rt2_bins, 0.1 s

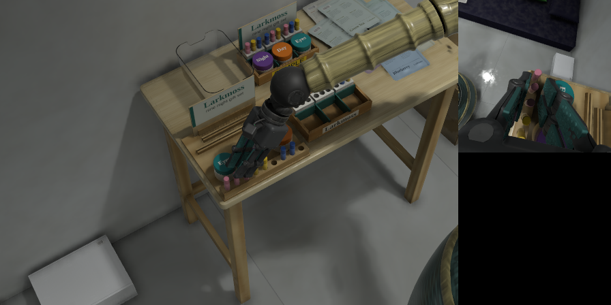R 615 269 88, -10 57 -82, 99 17 0, 23. Camera -190 521 1324, 56 -16 -81, -35 -93 -6

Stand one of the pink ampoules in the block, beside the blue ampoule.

0 128 128 128 128 128 128 243
